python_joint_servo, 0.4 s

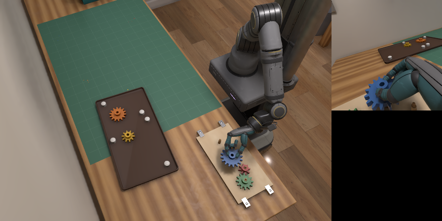R joints -50 25 19 117 83 -59 22, 384 382 77, 56 61 -56, 73 -68 0, 9, tips 13 25 104, 12 56 105, 5 38 53. Torso joints 445. Base. Camera 784 670 1010, -24 -50 -83, -89 45 -1
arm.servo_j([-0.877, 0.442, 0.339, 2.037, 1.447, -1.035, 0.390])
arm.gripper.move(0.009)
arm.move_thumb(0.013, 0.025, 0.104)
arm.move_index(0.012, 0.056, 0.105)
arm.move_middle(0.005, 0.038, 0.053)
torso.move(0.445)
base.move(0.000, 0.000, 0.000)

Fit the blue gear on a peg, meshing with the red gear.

arm.servo_j([-0.891, 0.462, 0.343, 2.033, 1.446, -1.051, 0.406])
arm.gripper.move(0.000)
arm.move_thumb(0.014, 0.034, 0.101)
arm.move_index(0.014, 0.047, 0.102)
